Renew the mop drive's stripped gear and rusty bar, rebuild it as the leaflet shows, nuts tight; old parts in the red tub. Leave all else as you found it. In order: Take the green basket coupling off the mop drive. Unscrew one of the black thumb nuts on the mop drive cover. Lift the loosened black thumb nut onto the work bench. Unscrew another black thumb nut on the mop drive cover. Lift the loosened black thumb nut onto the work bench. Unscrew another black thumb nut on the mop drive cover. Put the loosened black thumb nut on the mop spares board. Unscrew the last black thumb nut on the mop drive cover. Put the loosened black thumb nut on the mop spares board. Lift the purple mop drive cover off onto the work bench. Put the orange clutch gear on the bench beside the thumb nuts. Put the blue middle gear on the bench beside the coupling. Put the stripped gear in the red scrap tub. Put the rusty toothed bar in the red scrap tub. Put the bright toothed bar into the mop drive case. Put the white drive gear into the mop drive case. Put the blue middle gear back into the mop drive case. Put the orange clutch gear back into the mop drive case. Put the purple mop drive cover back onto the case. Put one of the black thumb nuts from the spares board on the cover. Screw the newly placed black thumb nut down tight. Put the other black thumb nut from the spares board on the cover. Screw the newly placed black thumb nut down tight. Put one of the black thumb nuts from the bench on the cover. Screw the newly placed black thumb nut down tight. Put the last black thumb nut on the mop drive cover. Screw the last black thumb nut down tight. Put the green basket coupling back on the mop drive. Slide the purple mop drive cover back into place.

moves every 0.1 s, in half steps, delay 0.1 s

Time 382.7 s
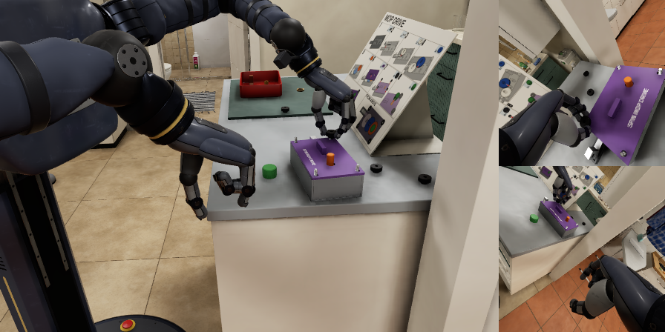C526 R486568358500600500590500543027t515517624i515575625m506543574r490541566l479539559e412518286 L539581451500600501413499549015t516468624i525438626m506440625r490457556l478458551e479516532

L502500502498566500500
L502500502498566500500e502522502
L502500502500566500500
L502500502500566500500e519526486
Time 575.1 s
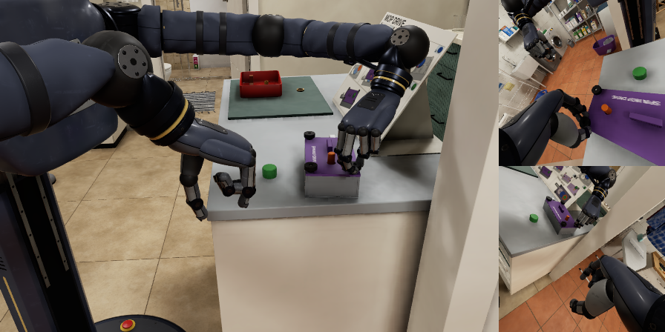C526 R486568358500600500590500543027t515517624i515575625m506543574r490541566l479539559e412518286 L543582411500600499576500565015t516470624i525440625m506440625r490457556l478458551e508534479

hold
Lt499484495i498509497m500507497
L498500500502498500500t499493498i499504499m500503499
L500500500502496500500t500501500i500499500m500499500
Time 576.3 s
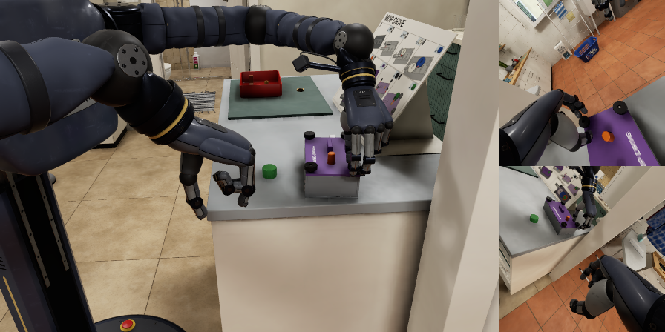C526 R486568358500600500590500543027t515517624i515575625m506543574r490541566l479539559e412518286 L542582411500600501486499599033t515477624i524430626m506429626r490459561l478460555e502531502

L500498500498424500500r500500502l500500502
L500500500500424500500r500500502
L498502500500424500500
L500498498500418500500r500501501l500500501
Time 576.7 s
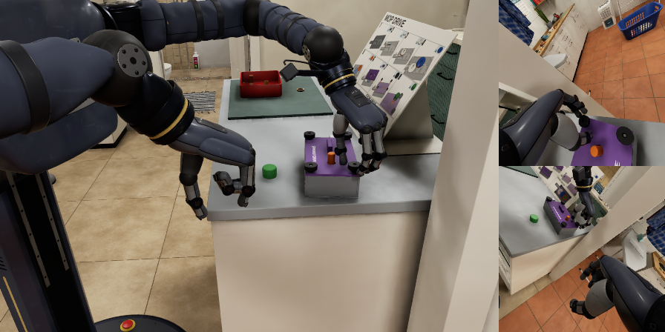C526 R486568358500600500590500543027t515517624i515575625m506543574r490541566l479539559e412517286 L542582411500600500435500576033t515477624i524429626m506429626r490458564l478460558e501526506

L500500498500412500500r500501501
L500500498500404500500
L502500498500396500500r500501501l501501501
L502500498502392500500
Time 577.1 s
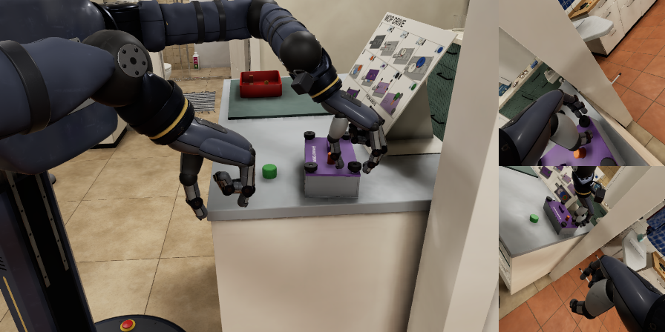C526 R486568358500600500590500543027t515517624i515575625m506543574r490541566l479539559e412517286 L542582411500600499400500506033t515477624i524429626m506429626r490460565l478460559e505527493

L502500498502392500500r500500501e522506402
L500500498502392502500e516498400
Re500504500 L498500500502394502500e510474401
L498500500502420502500e503462421
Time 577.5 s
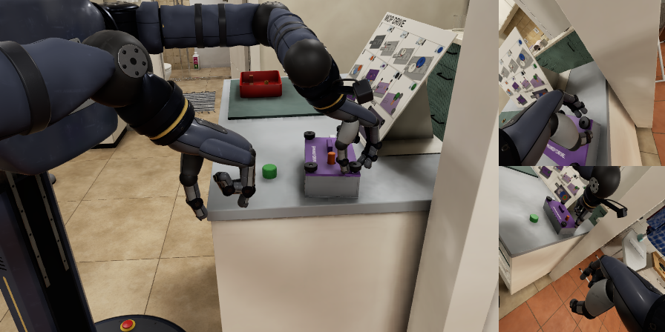C526 R486568358500600500590500543027t515517624i515575625m506543574r490541566l479539559e412518286 L543582411500600499427500432033t515477624i524429626m506429626r490460566l479461560e509526473

L500498500502452500500e500470452
L498500502502478502500
L498500502500494502500
hold
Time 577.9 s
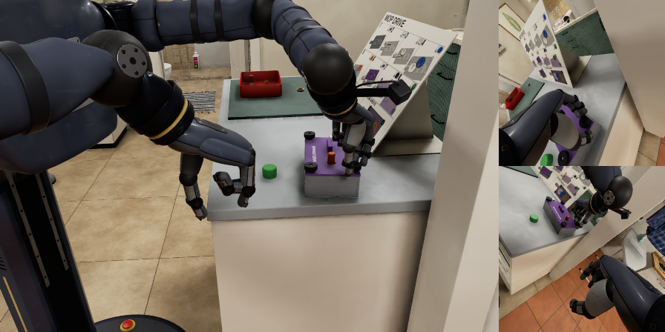C526 R486568358500600500590500543027t515517624i515575625m506543574r490541566l479539559e412518286 L542582411500600500444500417033t515477624i524429626m506429626r490460566l479461560e509522467

hold
Lt500498500i500504500m500503500e500490496
Lt500495500i500506500m500506500
L500498500500502500500i500506500e498482500
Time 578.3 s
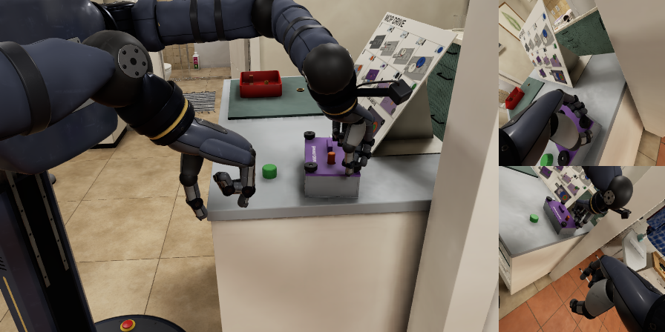C526 R486568358500600500590500543027t515517624i515575625m506543574r490541566l479539559e412518286 L542582411500600500444500417028t515475624i524432626m506432626r490460566l479461560e509521466

Lt500496500i500506500m500506500e498480500
Lt500496500i500506500m500506500
L500500500500502500500t500496500i500506500m500506500e499486494
Lt500501500i500502500m500503500e498480496
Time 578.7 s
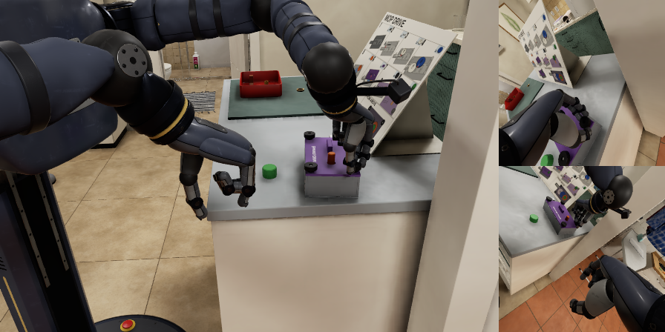C526 R486568358500600500590500543027t515517624i515575625m506543574r490541566l479539559e412518286 L543582411500600500443500418018t515472625i524439626m506438626r490460566l479461560e509517466

L498500498500510500500t500493498i499504498m500503498r500500499l500500499
L500502498500548500500t501485496i498507497m500506497r500500497l500500497
L500500500500588500500t502479493i498510496m499509495
L498500504500606500500r500500497l501500497
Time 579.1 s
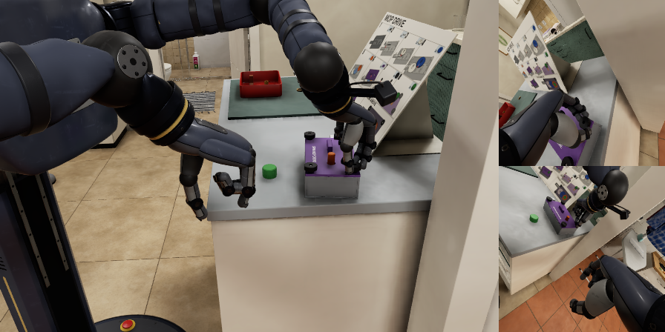C526 R486568358500600500590500543027t515517624i515575625m506543574r490541566l479539559e412518286 L543582410500600500418500443016t515470624i523439625m506440625r490460564l479461557e508514474

L498500504500610500500i499511496r500500497l501499497
L500500502500612500500t500481494i498512496m500508497r500500497e480500600
L500500502498610500500i498513496r500500497l500500498
L500500502498600500500r500500497l500500498e475504580
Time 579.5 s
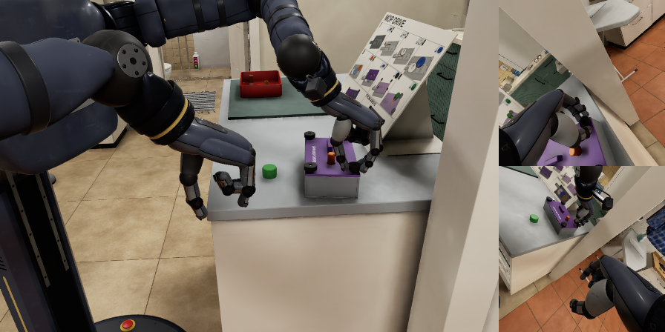C526 R486568358500600500590500543027t515517624i515575625m506543574r490541566l479539559e412518286 L542582411500600500403500524015t516469624i524439626m506440625r490460560l479460554e504515495

L500500504500590500500
L500500504500582500500
L502500502498572500500r500499498l500499498
L502500502498566502500
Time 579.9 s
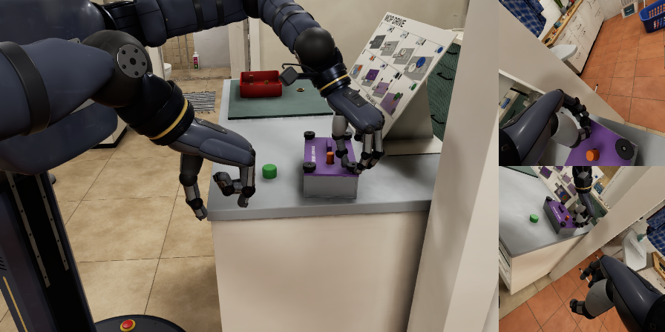C526 R486568358500600500590500543027t515517624i515575625m506543574r490541566l479539559e412518286 L542582411501600501436500577015t516470624i524439626m506440625r490460558l479460552e501516504

L502500502498564502500
L504500502500566500500r499499499l500499499
L504498502500568500500e509558489
L502500500500570502500e510578477
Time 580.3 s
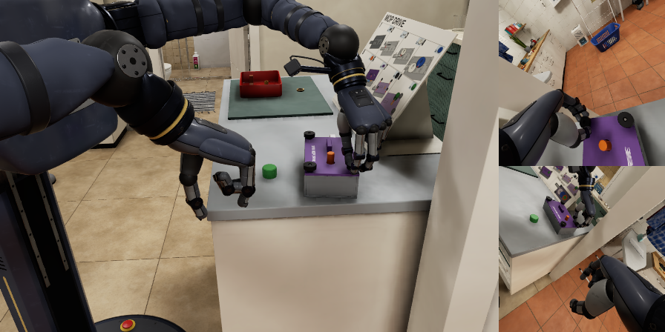C526 R486568358500600500590500543027t515517624i515575625m506543574r490541566l479539559e412518286 L543582411501600501482500598015t516470624i524439626m506440625r490459556l478458551e502524503

L500500502500582502500t500481494m500507497r500498499e515568459
L500500502500596502500t500482494i498511496m500506497
L500500498500606500500t500481494i498512496m500507497
L502500498500608500500
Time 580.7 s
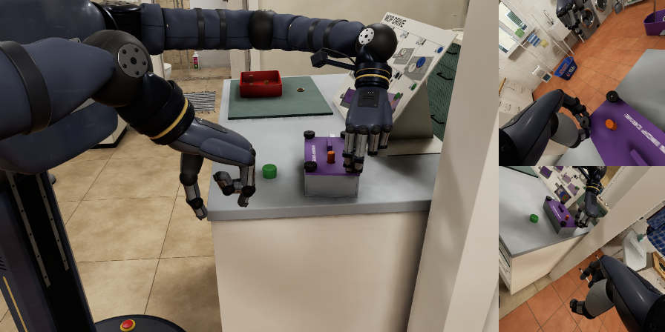C526 R486568358500600500590500543027t515517624i515575625m506543574r490541566l479539559e412518286 L543582411500600500549500587015t515470624i524439626m506440625r490457556l478458551e506534489

L500498498500578500500
L500498498500534500500
hold
L500498500502500500500t500484495i498510497m500506498
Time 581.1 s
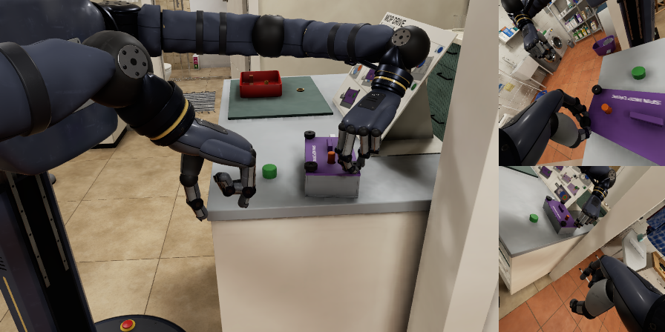C526 R486568358500600500590500543027t515517624i515575625m506543574r490541566l479539559e412518286 L543582411500600499577501564015t515470624i525439626m506440625r490457556l478458551e508534478

Lt500487496i498509497m500505498
L500500500t501488496i498508497
Lt500494499i499504499m500502499
Lt500499500i500499500m499500500
L500500500500496500500t500501500i500498500m500498500
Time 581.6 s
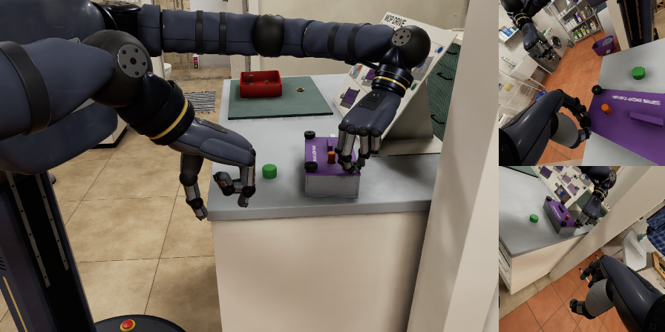C526 R486568358500600500590500543027t515517624i515575625m506543574r490541566l479539559e412518286 L543582411500600500576500564017t515471624i524439626m507440625r490457556l478458551e508534478

L500500500500492500500t500502500i500497500m500497500e499490512
L500500502500464500500t500503500i500496500m500496500e494494545
L500500502500422500500t500507500i500492500m500492500r500501502l500501501
L498500502500400500500t500505500m500493500r500502506l500502505
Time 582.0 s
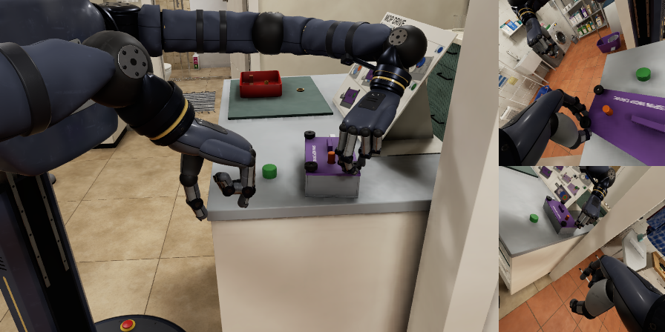C526 R486568357500600500590500543027t515517624i515575625m506543574r490541566l479539559e412518286 L543582411500600500561500579023t515474624i524435626m506436625r490457556l478458551e507534488

L498498504500396500500t500502500r500501504l500502504e472484595
L498498500498404498500i499499500r500503505l500500505
L498498498498414498500r500502504l501501504
L498500498498420500500l501501504
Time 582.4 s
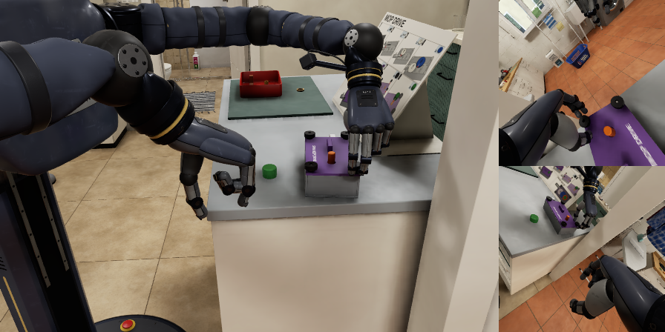C526 R486568358500600500590500543027t515517624i515575625m506543574r490541566l479539559e412518286 L543582411500600501491499600033t515477624i524430626m507430625r490460562l478460556e502530504

L500500500498424500500r500500502
L500500500500426500500r500500502
L498500500500426500500l500500501
L498498498500420500500r500499501
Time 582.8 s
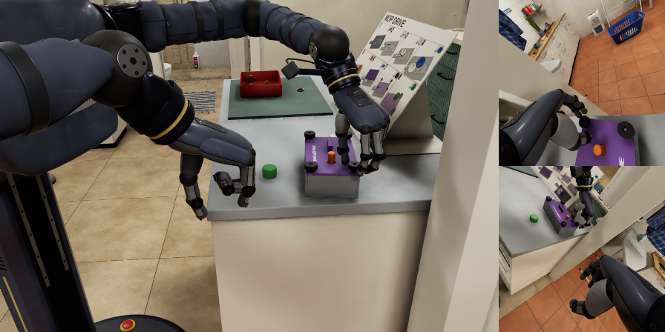C526 R486568358500600500590500543027t515517624i515575625m506543574r490541566l479539559e412518286 L543582412500600500438500579032t515477624i523430626m507430625r490461565l479461559e501526506

L500498498500412500500r500499501
L502498498500406500500
L502500498500398500500
L500502498502394500500
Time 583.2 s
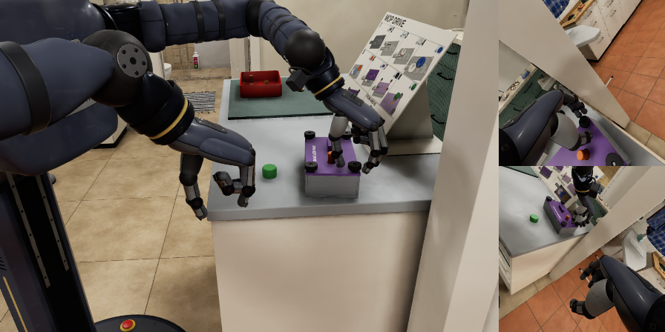C526 R486568358500600500590500543027t515517624i515575625m506543574r490541566l479539559e412518286 L542582411499600500405500532032t515477624i523430626m507430625r490460566l479461560e503526499

L500500498502392500500e524506402
L500500500502392500500e518500402
Re500500500 L498502500502392502500e512482399
L498502500502410502500e505468413
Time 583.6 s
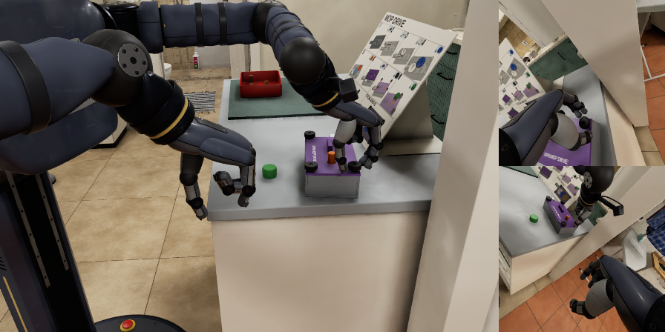C526 R486568358500600500590500543027t515517624i515575625m506543574r490541566l479539559e412518286 L543582411501600499412500453032t515477624i523430626m507430625r490460566l479461560e508527480

L500498500502442502500e499464446
L500498500502472502500
L500498500500490500500
hold
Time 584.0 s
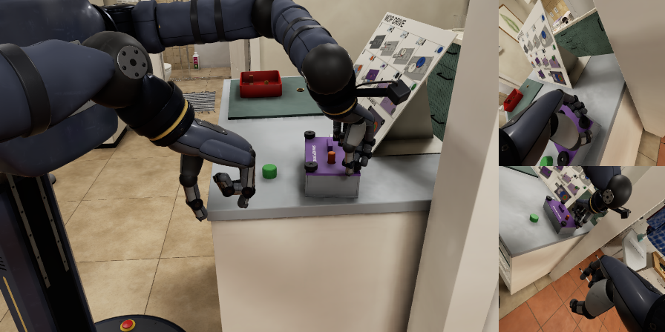C526 R486568358500600500590500543027t515517624i515575625m506543574r490541566l479539559e412518286 L543582411500600500443500418032t515477624i523430626m507430625r490460566l479461560e509522467

L500500502
hold
Lt500495500i500506500m500505500e500490498
hold
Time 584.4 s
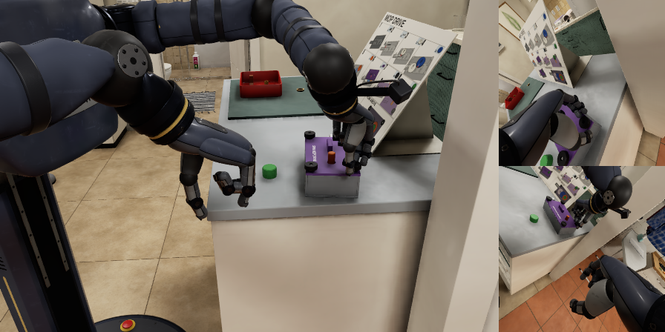C526 R486568358500600500590500543027t515517624i515575625m506543574r490541566l479539559e412518286 L543582411500600500444500417032t515477624i523430626m507430625r490460566l479461560e509522467

Lt500495500i500506500m500505500e500488496
L498500500500502500500t500495500i500506500m500506500
Lt500496500i500506500m500505500e498482500
L500500500500502500500t500496500i500507500m500503500
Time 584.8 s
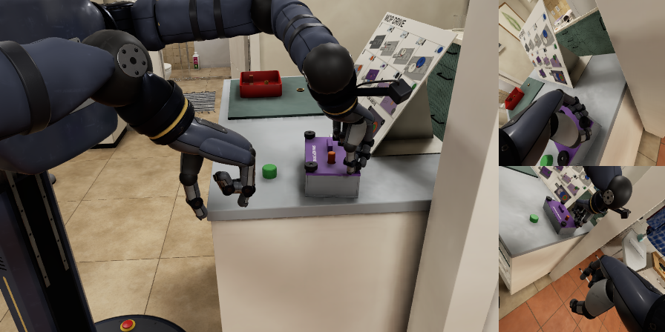C526 R486568358500600500590500543027t515517624i515575625m506543574r490541566l479539559e412518286 L543582411500600500443500418019t515471625i524437626m507436626r490460566l479461560e509518466

Lt500496499i500503499m500502499e498482496
L500500498500502502500t501488496i499506497m499506497r500500498l500499498
L500502500500528500500t502481494i498509496m499509496r500500497l501500497e499484514
L500500500500570500500t502480493i498510496m499510496l501499497
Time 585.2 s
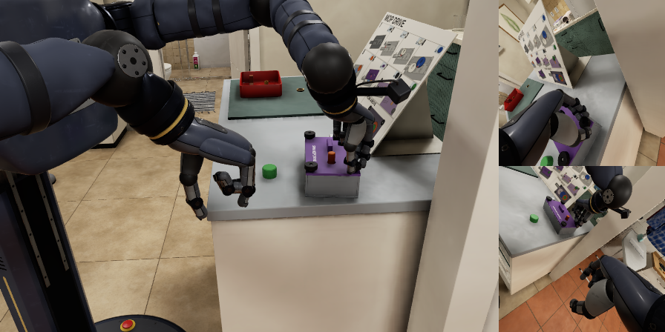C526 R486568358500600500590500543027t515517624i515575625m506543574r490541566l479539559e412518286 L543582411500600500442500418017t515470624i524439626m506437626r490460566l478461559e508516466

L498500502500600500500i498511497m500510496r500500497l501499497
L498500502500610500500r500500497
L498500502500610500500l500500498
L500500502500610500500t500481494i498511496r500500497l500500498
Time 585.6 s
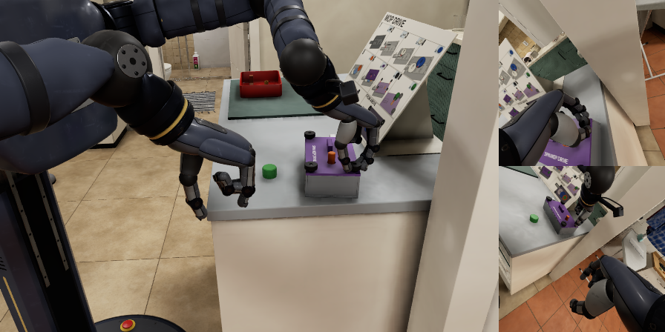C526 R486568358500600500590500543027t515517624i515575625m506543574r490541566l479539559e412518286 L543582411500600500404500472015t516469624i524440626m506438625r490460562l479460555e507513482

L500500502498606500500e473504591
L500500504498596500500r500499497l500499498
L500500504498586500500
L502500502498576500500
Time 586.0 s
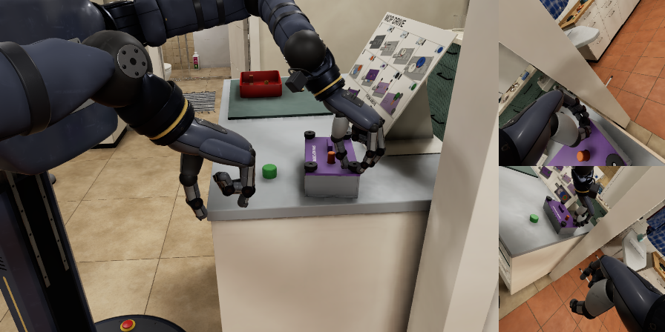C526 R486568358500600500590500543027t515517624i515575625m506543574r490541566l479539559e412518286 L542582411500600501417500556015t516469624i524440626m506438625r490459558l479459553e501515502

L502500502500568500500r499499498l500499498
L502500502500566500500
L502500502500566502500
L504500502498566502500r500498499e507550493
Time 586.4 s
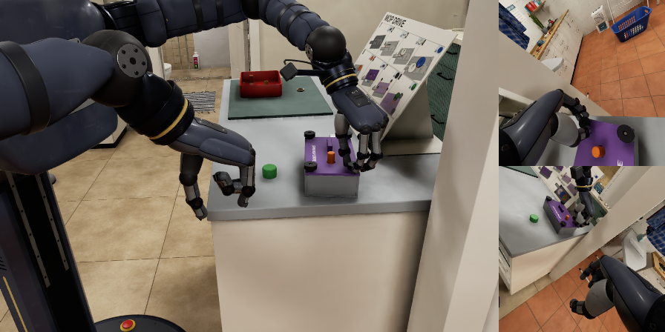C526 R486568358500600500590500543027t515517624i515575625m506543574r490541566l479539559e412518286 L542582411501600501452500588015t516469624i524440626m506438625r490458556l478458551e501517504

Re500500500 L504500500498568502500e509570485
L502500502500576500500e513572469
L500500502500590500500
L500500500500602502500
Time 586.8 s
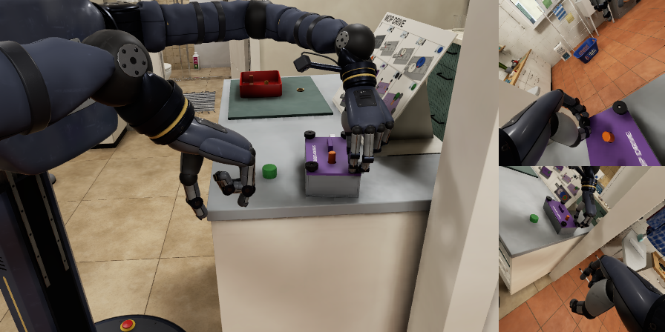C526 R486568358500600500590500543027t515517624i515575625m506543574r490541566l479539559e412518286 L543582412501600500512500599015t515469624i524440626m506438625r490457556l478458551e504532497

L500500498500608502500
L500500498500596500500
L500500498500556500500
L500498498
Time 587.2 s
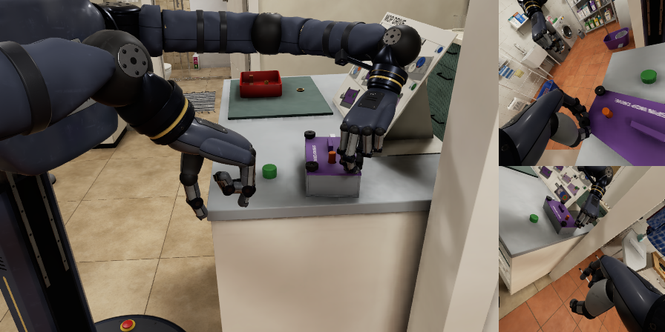C526 R486568358500600500590500543027t515517624i515575625m506543574r490541566l479539559e412518286 L543582412500600499574501567015t515469624i524440626m506438625r490457556l478458551e508534479

hold
L500500498
L500500498t500487496i499506498m500506498
L500498500t500497499i500502499m500501499
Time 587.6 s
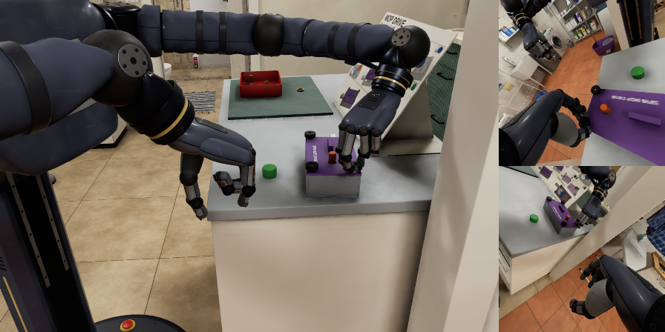C526 R486568358500600500590500543027t515517624i515575625m506543574r490541566l479539559e412518286 L543582411500600500576500565015t515469624i524440626m506438625r490457556l478458551e508534478

L500500500500498500500t500501500i500499500m500499500
L500500500500496500500t500502500i500498500m500498500
L500500502500482500500t500503500i500497500m500497500
L500500502500442500500t500505500i500493500m500495500r500501501l500500501e489498565
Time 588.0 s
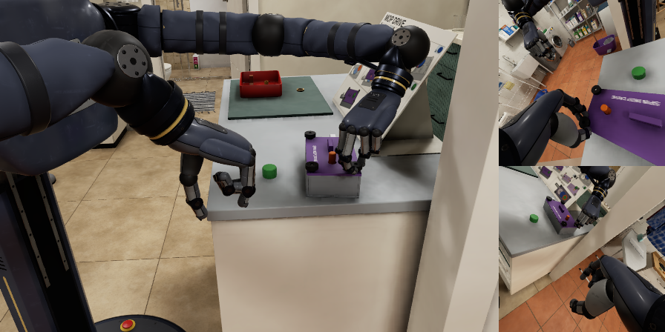C526 R486568358500600500590500543027t515517624i515575625m506543574r490541566l479539559e412518286 L543582411500600500574500567020t515472624i524438626m507436625r490457556l478458551e508534480

L500500502500408500500t500506500i500491500m500494500r500502504l500502504
L498500504500396500500t500504500i500494500l500501503
L498500502498400500500r500502506l501502505e475476582
L498498498498410500500r500500504
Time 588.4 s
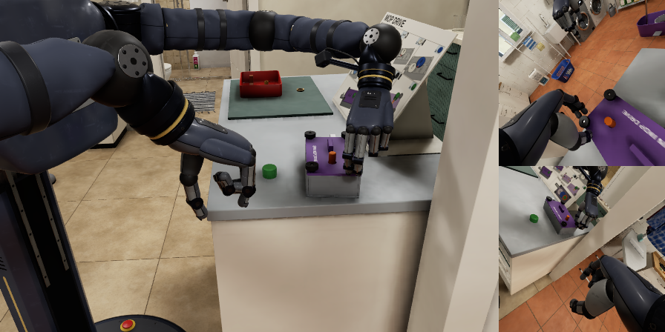C526 R486568358500600500590500543027t515517624i515575625m506543574r490541566l479539559e412518286 L543582412500600501526499597032t515477624i524430626m507431625r490459559l478460554e504533495

L498498498498420500500r500500504l500500503
L498500498498426498500r500500503l500500502e488470529
L500500500500428500500l500500502e495464510
L498500500500428500500r500500502l501501502
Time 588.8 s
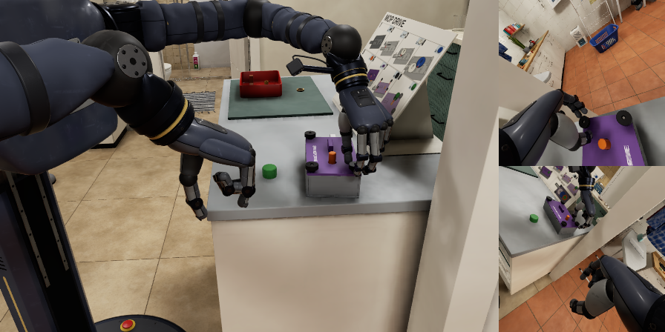C526 R486568358500600500590500543027t515517624i515575625m506543574r490541566l479539559e412518286 L543582412500600500458500591033t515477624i524430626m507430625r490459564l478460558e501524506

L498500498500426500500t500499500r500500501e505478488
L500498498500420500500
L502498498500416500500
L502500498500408500500
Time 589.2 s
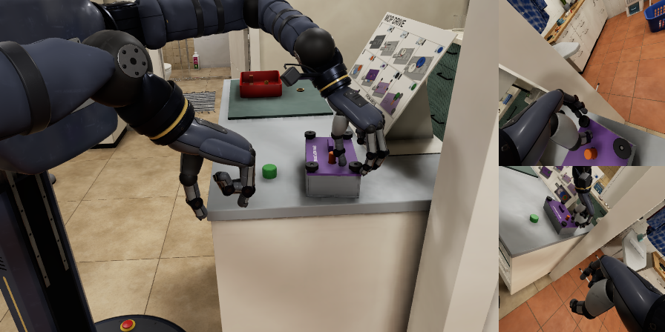C526 R486568358500600500590500543027t515517624i515575625m506543574r490541566l479539559e412518286 L543582411500600500415500552032t515477624i524430626m507430625r490459566l479461559e503521501

L502500500500398500500e526498426
L502500498500392500500
L502500498502390500500e522498402
L500502498502390502500
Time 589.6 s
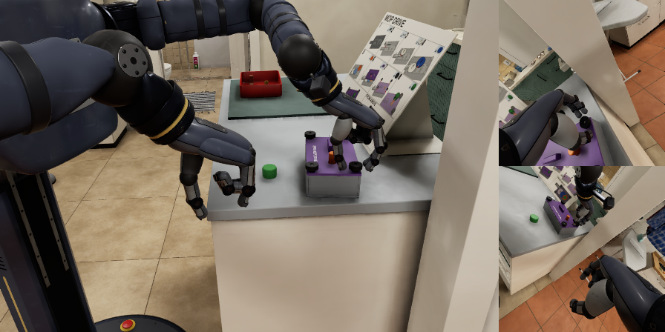C526 R486568358500600500590500543027t515517624i515575625m506543574r490541566l479539559e412518286 L543582411500600498402500478032t515476624i524430626m507430625r490459566l479461559e508521483

L498500500502392502500e510498399
L498500500502416502500e503484419
L498500500502450502500e498476452
L498500500500476502500
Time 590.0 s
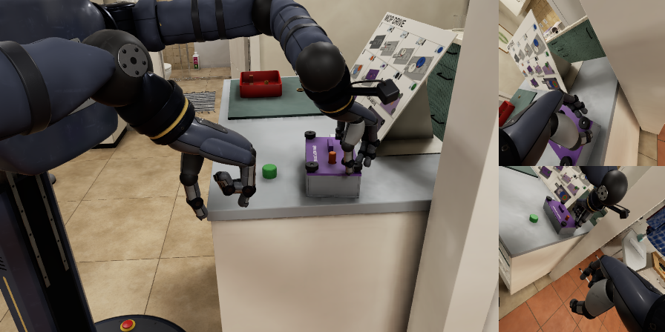C526 R486568358500600500590500543027t515517624i515575625m506543574r490541566l479539559e412518286 L544582411501600500439500421032t515476624i524430626m507430625r490459566l479461559e509519467

hold
hold
hold
Lt500498500i500503500m500502500e500492496
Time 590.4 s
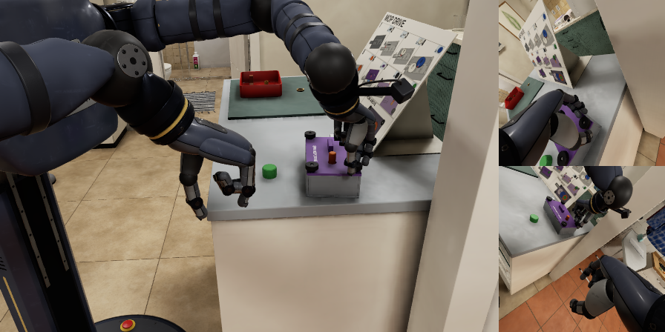C526 R486568358500600500590500543027t515517624i515575625m506543574r490541566l479539559e412518286 L543582411500600500444500417032t515476624i524430626m507430625r490459566l479461559e509519466

L498500500500502500500t500495500i500506500m500505500
Lm500505500e498484500
L500500502500502500500t500495500i500506500m500506500
Lt500496500i500506500m500506500
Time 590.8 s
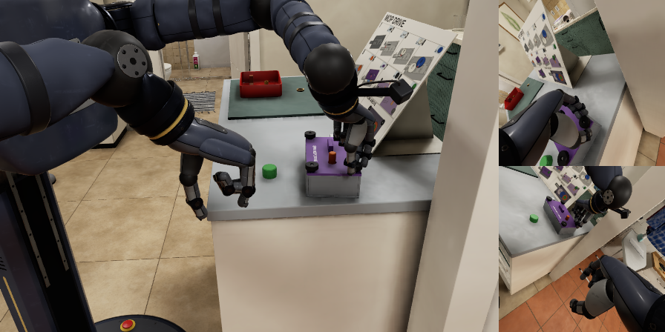C526 R486568358500600500590500543027t515517624i515575625m506543574r490541566l479539559e412518286 L543582411500600500443500418022t515472624i524435626m507435625r490459566l479461559e508516466

L500500500t500496500i500506500m500506500
L500500500500502500500t499500500i499502500m500501500
L500500498500510500500t500492498i499504498m499504498
L500500500500548500500t501484495i498507497m499507496r500500497l500500498e499482532
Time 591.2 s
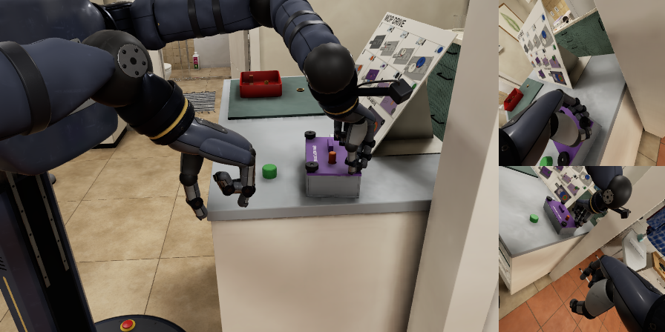C526 R486568358500600500590500543027t515517624i515575625m506543574r490541566l479539559e412518286 L543582411500600500442500419018t515471625i524439626m507437626r490459566l479461559e508516467

L498500500500590500500t502479493i498510496m499510495l501500497
L498500502500608500500t502481493r500500497
L498500504500610500500t501481494i498510497m500510496r500500497l501499497
L500500504500610500500r500500497
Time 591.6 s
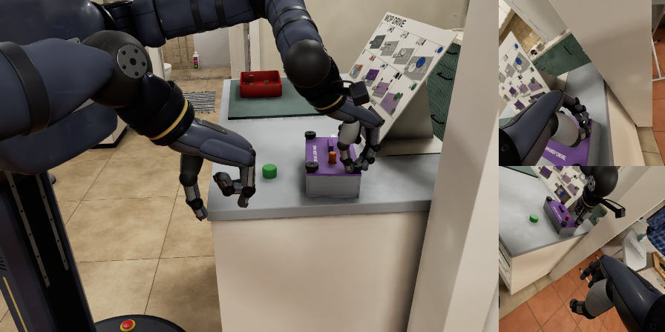C526 R486568358500600500590500543027t515517624i515575625m506543574r490541566l479539559e412518286 L543582411500600500407500462015t516469624i524440625m506438625r490460563l479461557e507513479

L500500502500608500500l500500498
L500500502498600500500t499481493r500500497l500500498e476506574
L500500502498590500500
L500498502498582500500
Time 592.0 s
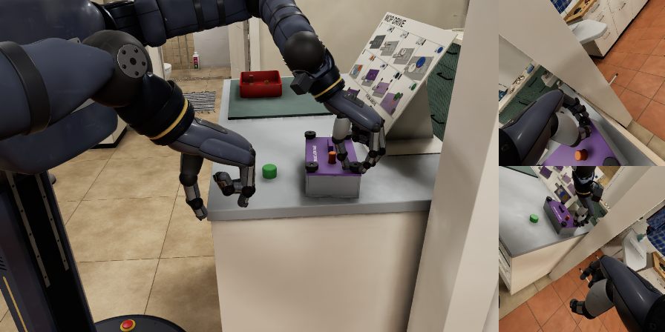C526 R486568358500600500590500543027t515517624i515575625m506543574r490541566l479539559e412518286 L543582411500600500413500549015t517468624i524439626m506439625r490460559l479461554e502515501

L502500502498574500500r500499498l500499498
L502500504498566500500
L502498504500564500500
L504498500500568500500t499482494r499499499l500499499e504546500
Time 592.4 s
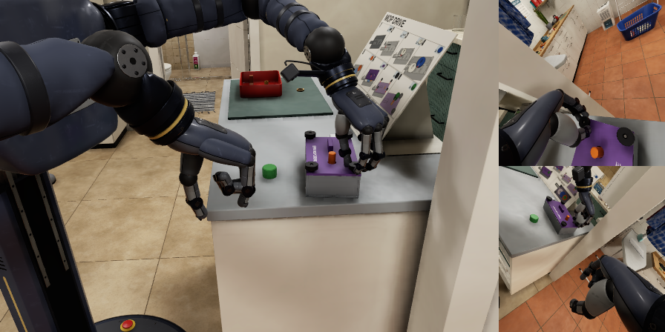C526 R486568358500600500590500543027t515517624i515575625m506543574r490541566l479539559e412518286 L543582412500600500451500587015t516468624i524439626m506438625r491459557l479460552e501518505

L504498500500570502500e511570489
L502498500500572502500e512578473
L502500500500586500500r500499499e518570448
L500500500500602500500t499483495i499509497m500509497
